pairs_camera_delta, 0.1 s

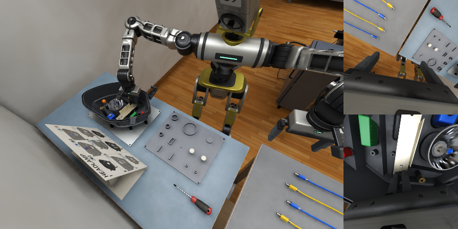R -226 -78 974, 7 56 83, -97 -16 19, 8. L 369 84 485, 7 57 82, -94 -23 23, 110. Base. Camera 836, -7 -57 -82

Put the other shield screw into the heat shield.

R: position x=+2 y=+2 z=-1 rotation rx=+1.9 ry=+16.6 rz=+24.3 grip=-8 | L: position x=+0 y=+0 z=+0 | base forward=+0 left=+0 turn_left=+0.0
